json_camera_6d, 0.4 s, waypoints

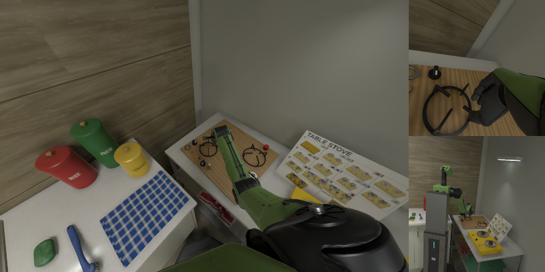R 63 40 871, 0 67 74, -5 -74 67, 21, tips 15 29 125, 23 65 126, 6 64 125, -10 40 66. Base. Head -18 48. Camera 1614, 0 -67 -74
{"arm": {"position": [0.063, 0.040, 0.871], "rotation": [-0.999, 0.038, -0.030, -0.048, -0.741, 0.670], "gripper": 0.021, "thumb": [0.015, 0.029, 0.125], "index": [0.023, 0.065, 0.126], "middle": [0.006, 0.064, 0.125], "ring": [-0.010, 0.040, 0.066]}, "base": [0.000, 0.000, 0.000], "head": [-0.315, 0.838]}

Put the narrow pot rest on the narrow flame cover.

{"arm": {"position": [0.064, 0.059, 0.893], "rotation": [-0.999, 0.037, -0.027, -0.046, -0.742, 0.669], "gripper": 0.021, "thumb": [0.015, 0.029, 0.125], "index": [0.023, 0.065, 0.126], "middle": [0.006, 0.064, 0.125], "ring": [-0.010, 0.040, 0.066]}, "base": [0.000, 0.000, 0.000], "head": [-0.315, 0.838]}
